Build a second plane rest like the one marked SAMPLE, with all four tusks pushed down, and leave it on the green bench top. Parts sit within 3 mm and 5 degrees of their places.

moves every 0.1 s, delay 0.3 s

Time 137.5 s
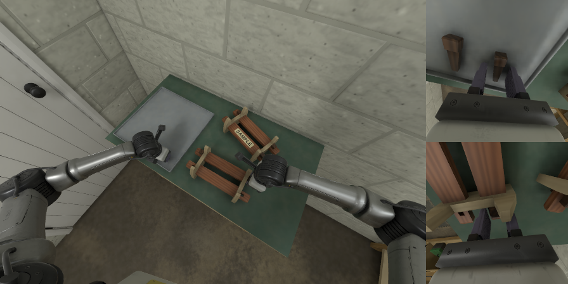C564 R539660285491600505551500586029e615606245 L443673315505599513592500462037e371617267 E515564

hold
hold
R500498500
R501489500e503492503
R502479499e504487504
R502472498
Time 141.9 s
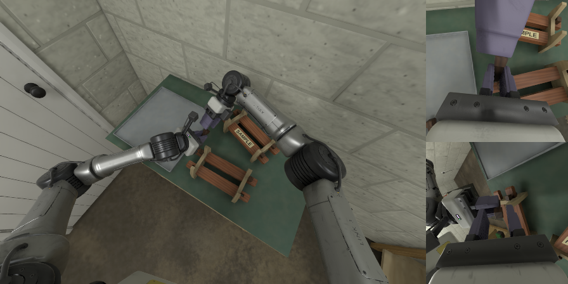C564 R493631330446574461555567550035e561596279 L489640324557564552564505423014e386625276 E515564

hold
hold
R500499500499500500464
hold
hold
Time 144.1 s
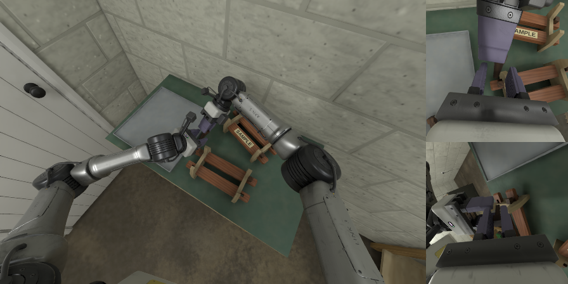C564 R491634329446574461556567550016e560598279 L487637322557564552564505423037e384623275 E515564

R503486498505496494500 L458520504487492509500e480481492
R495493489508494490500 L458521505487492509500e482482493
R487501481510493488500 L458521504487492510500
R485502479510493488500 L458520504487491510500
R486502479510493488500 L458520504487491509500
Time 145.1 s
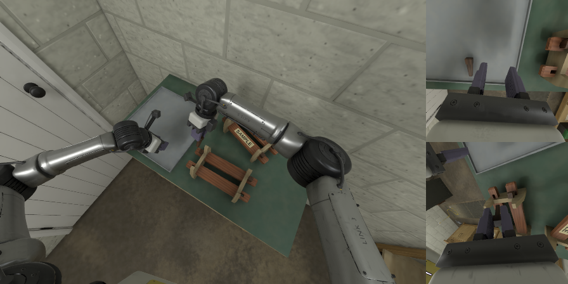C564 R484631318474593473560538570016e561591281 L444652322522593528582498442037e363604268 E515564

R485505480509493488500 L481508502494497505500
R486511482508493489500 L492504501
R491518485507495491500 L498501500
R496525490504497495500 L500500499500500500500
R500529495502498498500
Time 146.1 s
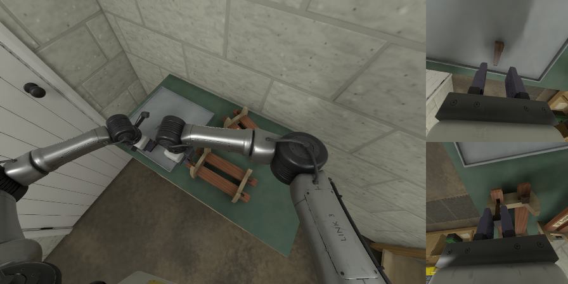C564 R474645303508600496551499586016e548590282 L427660323507599512588500452037e361601267 E515564

hold
hold
R502504499
R503508499500500501500
R502510500
R500510500
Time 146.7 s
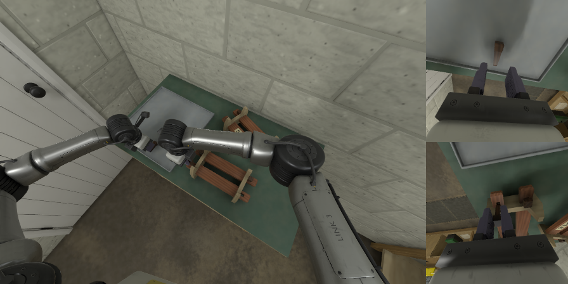C564 R474648303508600496551500586016e548591282 L427660323507599512588500452037e361601267 E515564

R500512500
R501515499
R502518499
R502519498
R502518498
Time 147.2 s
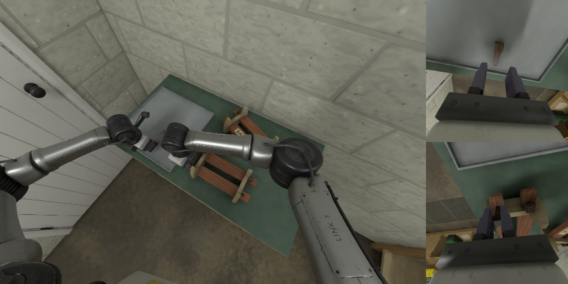C564 R475653303507600495551500586016e549594281 L427660323507599512588500452037e361601267 E515564

R502515499
R501510499
hold
hold
hold
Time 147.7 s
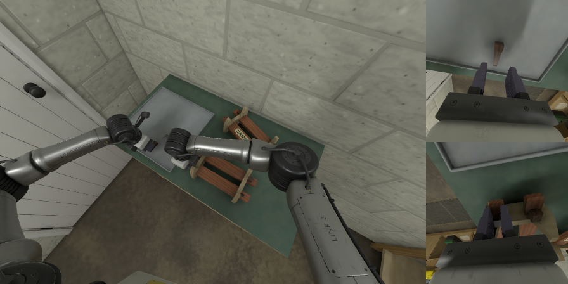C564 R476660302507600495551500586016e549597280 L427660323507599512588500452037e361601267 E515564

R500501500
R501497500
hold
R500497500
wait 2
R500499500
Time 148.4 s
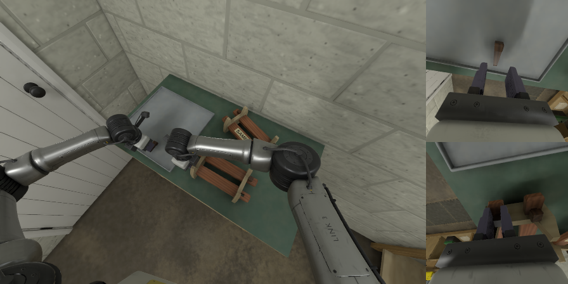C564 R476659302506600496551500586016e550597280 L427660323507599512588500452037e361601267 E515564

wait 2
R500501500 L500510501
R500502501500501499500 L501520503
L502523503
R501501500 L501520502500499501500
L501518502
L501517502500500500500
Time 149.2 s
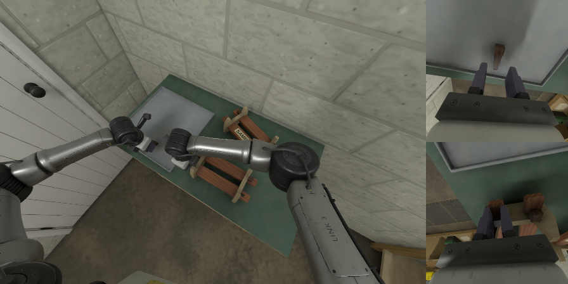C564 R476660302507600496551500586016e549597280 L427665324507599512588500452037e362603267 E515564

L501511501
hold
hold
hold
R500500500499500499513 L500500500500500500463
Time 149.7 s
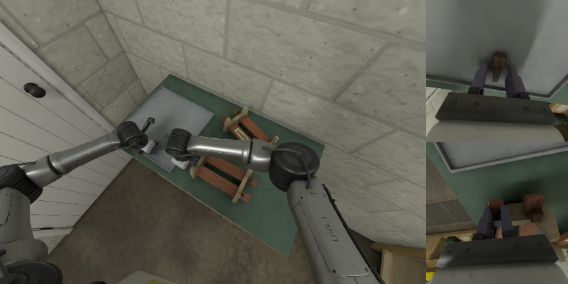C564 R476660302507600496552500586016e549597280 L428673325507599512588500452037e365608267 E515564

hold
hold
hold
R500500500
hold
hold
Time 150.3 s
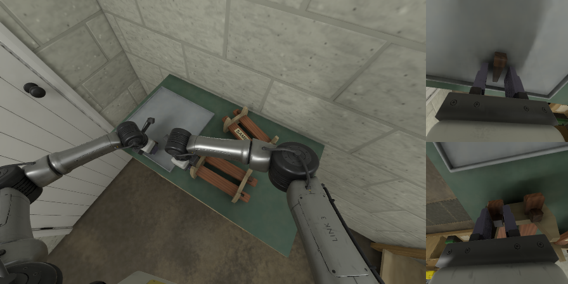C564 R476660302508600495552500586029e549597280 L428673325507599512588500452030e365608267 E515564

hold
R499495500
R499484501
R498475501
R498470502
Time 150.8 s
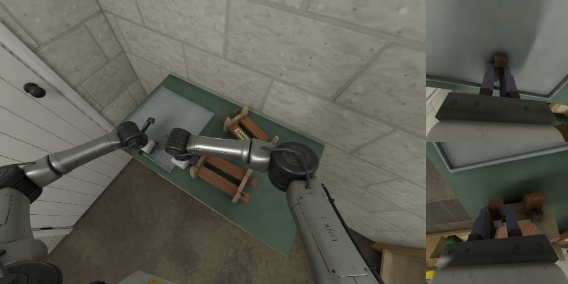C564 R476660302508600495552500586029e549597280 L428673325507599512588500452014e365608267 E515564

R498471501
R498475501
R499483501
hold
hold
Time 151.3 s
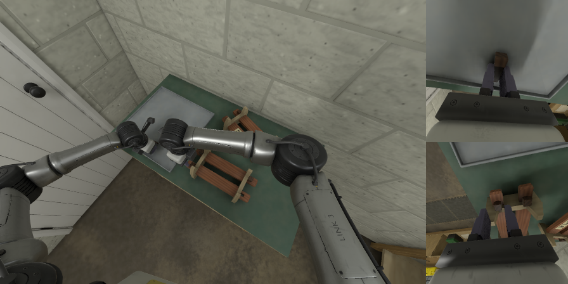C564 R475646303508600495551500586029e549591282 L428673325507599512588500452014e365608267 E515564

hold
R506495503498503502506 L503484500501501499500
R512489507496506505500 L509469500502502497500
R518483511494509507500 L522465500506504494500
R521481512493511508500 L535473497509507490500
R523480512493513508500 L542478495511509487500
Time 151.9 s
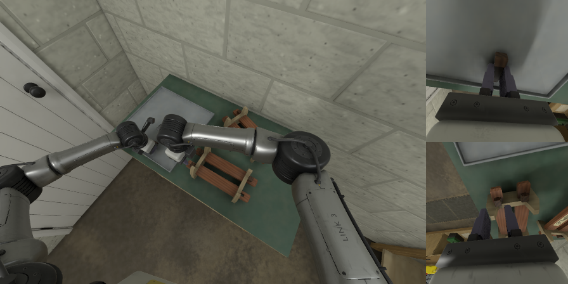C564 R476643303507600494553502585029e550588282 L428671325507599513588500452014e364607267 E515564

R523480513493513509500 L543480496512509487500
R523479514493513509500 L542481497512509487500e506506503
R523479513492513509500 L543481497511509487500
R523479513492513509500 L542480497511509487500
R522480514492513509500 L542480496512510486500
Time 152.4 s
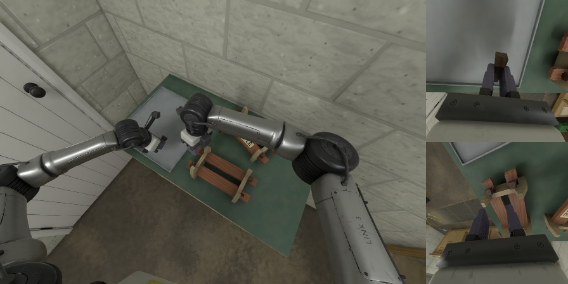C564 R486633310490598483567520572035e564588281 L445656324526593526581494441014e364607268 E515564

R521480513493512508500 L542481495512510486500
R519482511494510508500 L542480495512509487500
R516485509495509506500 L542480496512509487500
R513489508496507505500 L542480495512509487500
R506493505 L540480495511509488500e519516506
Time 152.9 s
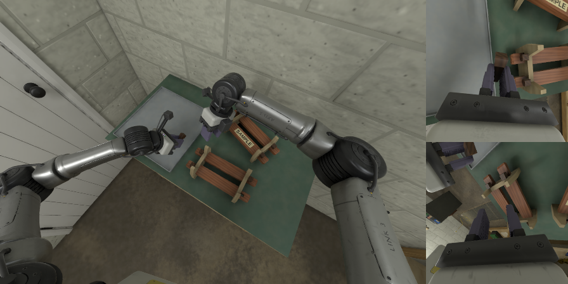C564 R498622317469592474577540550035e576587278 L468646322552576538567490427014e369613269 E515564

R503498501499501501500 L538481495510508488500e519514507
L532484497509507490500
L524488497507505492500
L513493498504503495500
L504498499
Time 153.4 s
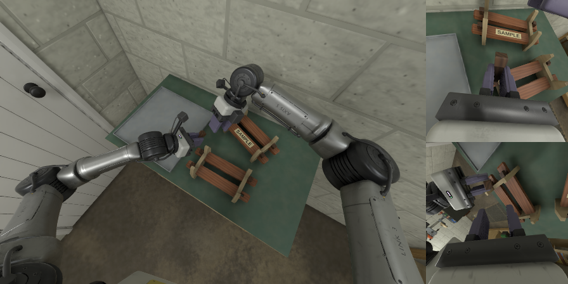C564 R503617320460587473578548540035e581587277 L489635319573554541553493415014e379622272 E515564

hold
hold
hold
R495508498501501500500
R491515496
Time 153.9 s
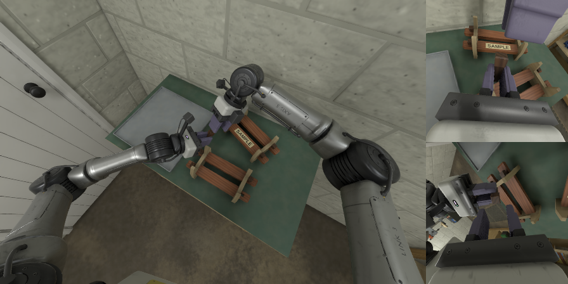C564 R504617320460587473578548540035e581587277 L496632318579545541548495412014e383625273 E515564

R490517495501501500500
R492514496
R495511497
R495510497
R497507498
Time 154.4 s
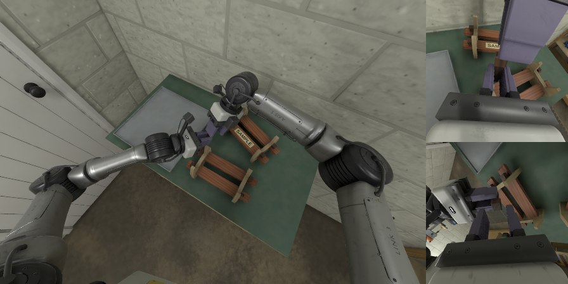C564 R500622318460588474578548540035e580590276 L496632318579545541548495412014e383625273 E515564

hold
hold
R500499500500501500464
hold
R500500500500500500500
hold
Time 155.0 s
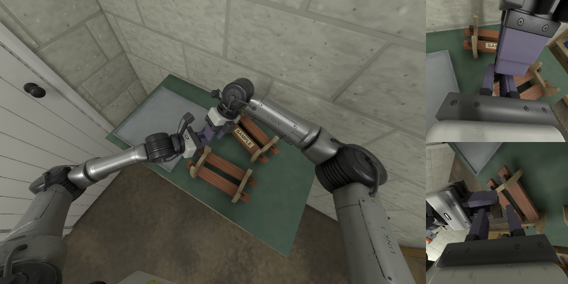C564 R499626317460588474578548540035e579592276 L496632318579545541548495412014e383625273 E515564

hold
hold
hold
hold
L501500500500500500524
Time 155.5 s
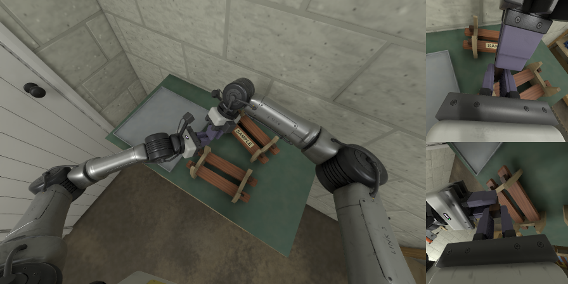C564 R499626317459588475579548539017e579592276 L496632318579545541548495412014e383625273 E515564

hold
hold
hold
hold
hold
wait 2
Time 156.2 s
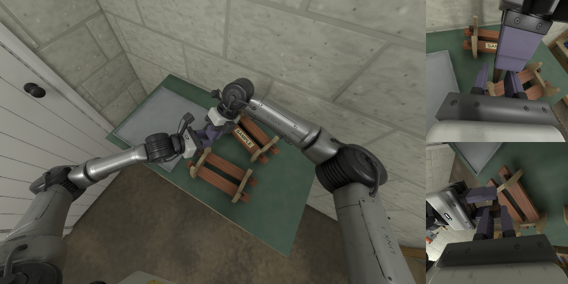C564 R499625317459588474578548539016e579592276 L496632318579545541548495412037e383625273 E515564

L493496497
L480489491500500501500
L466485497498498503500
L459487513496494507500
R505495499501499499500 L459491528495492510500e478466505
R515487495503497498500 L460494537494490512500e485468509
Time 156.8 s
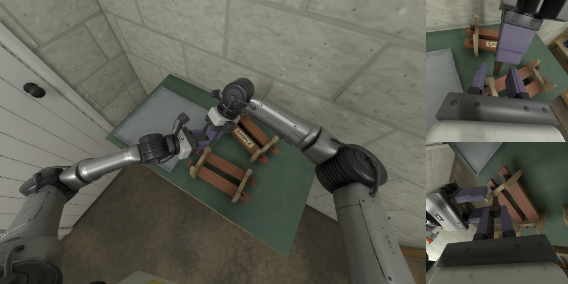C564 R499626317459588474579548539016e579592276 L490629316579546541548495412038e379622271 E515564

R523487484505494497500 L461495540493489512500
R527498468508489495500 L462496541493489512500
R528508457510487493500 L462496540493490513500
R528512453511486493500 L463496539493490513500
R529511454511486493500 L467496535494491511500
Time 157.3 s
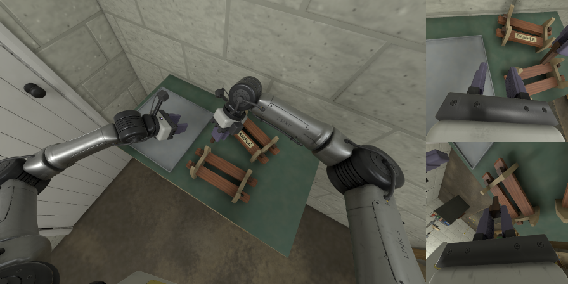C564 R505622312464590477577543547016e585590274 L469625332561564547563497422038e369607273 E515564

R529511454511486493500 L473497528495492509500
R529511454511486493500 L481498519497494506500
R528512454511486493500 L492500509
R526513457510487493500
R523517461509488493500
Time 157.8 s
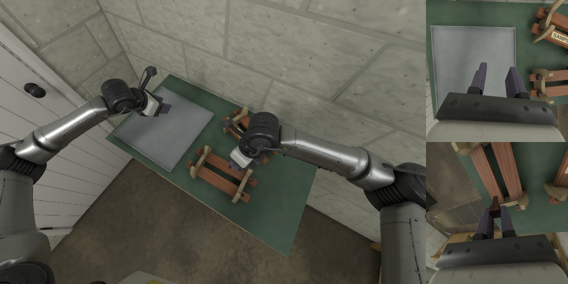C564 R520627289480598490566521572016e603590264 L452623350540579546574502433038e370600279 E515564

R517522472507491495500
R508528484504495497500
R502532494502498499500
R498532499
R498525501
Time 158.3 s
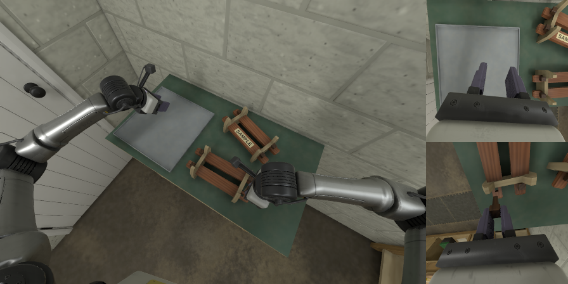C564 R532636270491600504552501586016e616591252 L451623351538580547575502434038e370599280 E515564

R499512501
hold
hold
R500500500
hold
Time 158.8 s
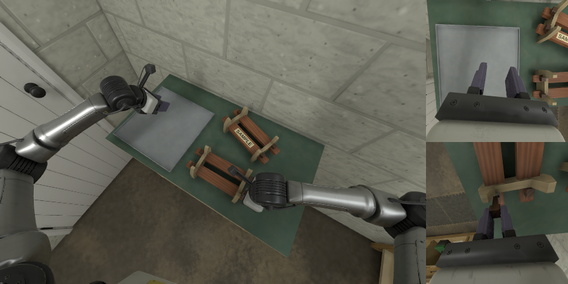C564 R531648269492600505551500586016e615599249 L451623351538580547575503434038e370600280 E515564

hold
R500504501
R499509502500500499500
R499511501
R500510500
R500511500
R500514501
R499517501
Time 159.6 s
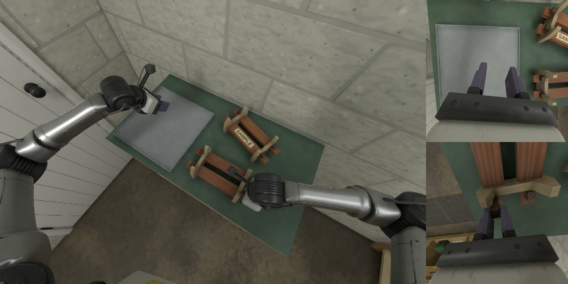C564 R531652270492600505551500586016e614601249 L451623351538580547575503434038e370600279 E515564

R498518501
R498517501
R499514500
R500510500
hold
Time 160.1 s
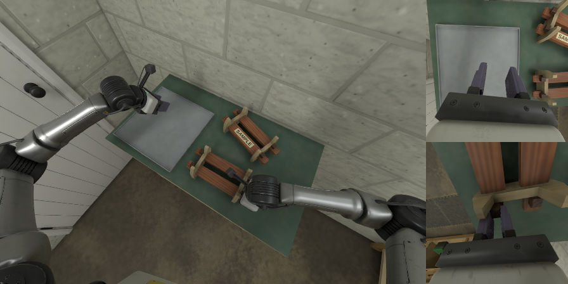C564 R530658270492600505551500586016e613604248 L451623351538579547575503434038e370600279 E515564

hold
R500499500
R500496500
hold
R500497500 L500499500
hold
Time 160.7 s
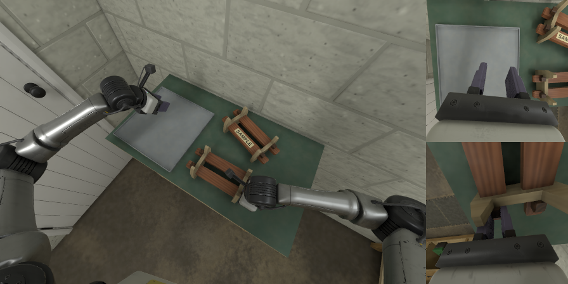C564 R530660270492600505551500586016e613606248 L451623351538580547575503434038e370600279 E515564

hold
hold
R500500501
R500502501501500501513
hold
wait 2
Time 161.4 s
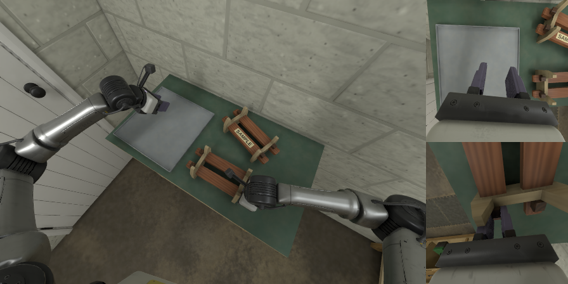C564 R530660270493600505551500586016e613605248 L451623351538579547575503434038e370599280 E515564

hold
hold
R500497500
R501483499
R503467499500500500540
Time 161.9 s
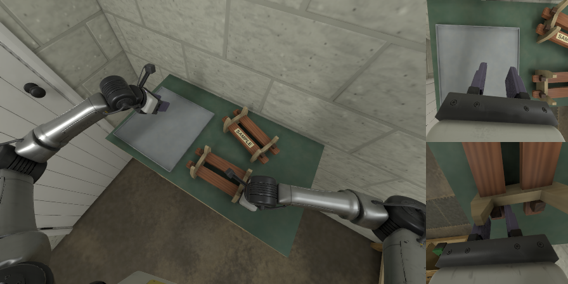C564 R530660270492600506551499586029e613606248 L451623351538580547575503434038e370599280 E515564

R504455502499500500500
R502450507e504470512
R500450515498500502500
R499453522497500503500
R498462522497500502500
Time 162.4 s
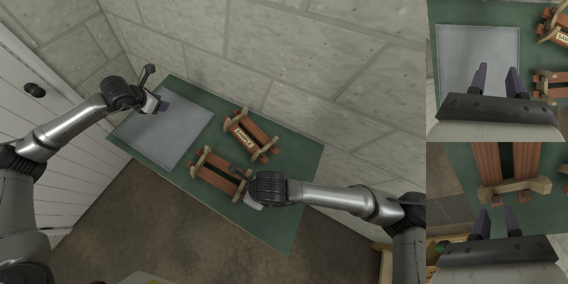C564 R531645271491600505551500586032e615600249 L451623351538579547575502434038e370599280 E515564

R498470518498500501500
R499484510499500501500
R500494504
hold
hold
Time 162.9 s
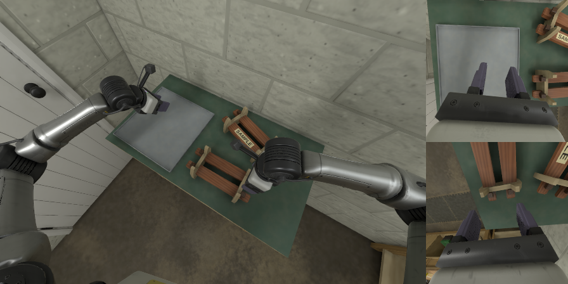C564 R531625280488599501551505586069e614587255 L451623351538579547575503434038e370600279 E515564

hold
hold
hold
hold
hold
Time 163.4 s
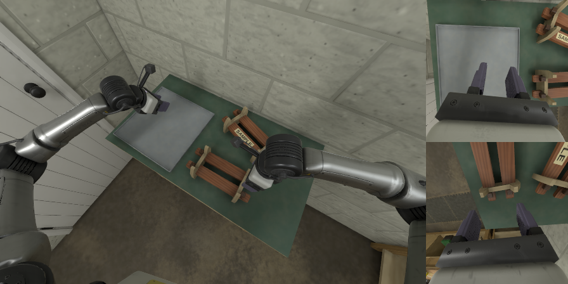C564 R531624281488599501551505586069e614586256 L451623351538580547575503434038e370599279 E515564

hold
hold
hold
hold
hold
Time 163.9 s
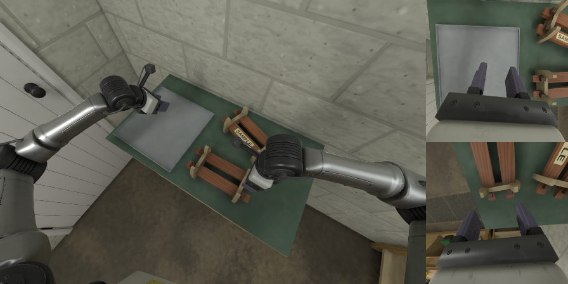C564 R531624281488599501551505586069e614586256 L451623351538579547575503434038e370599279 E515564

done
